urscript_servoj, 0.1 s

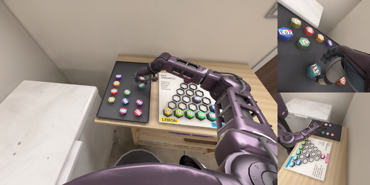R joints 68 39 -77 92 79 -53 -11, 536 -58 905, 0 0 -100, 50 86 0, 40, tips 12 13 104, 20 66 105, 5 66 105, -9 34 55, -18 33 50. Torso joints 675. Base. Camera 123 -8 1385, 57 -4 -82, -8 -100 0
servoj([1.1831, 0.6751, -1.3402, 1.6008, 1.3835, -0.9229, -0.1920])
rq_move(127)
set_thumb([0.012, 0.013, 0.104])
set_index([0.020, 0.066, 0.105])
set_middle([0.005, 0.066, 0.105])
set_ring([-0.009, 0.034, 0.055])
set_little([-0.018, 0.033, 0.050])
set_torso([0.675])
set_base([0.000, 0.000, 0.0000])

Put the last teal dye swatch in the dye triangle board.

servoj([1.1826, 0.6796, -1.3398, 1.6071, 1.3828, -0.9231, -0.1897])
set_index([0.020, 0.065, 0.105])
set_middle([0.005, 0.065, 0.105])
set_base([0.000, 0.000, -0.0002])
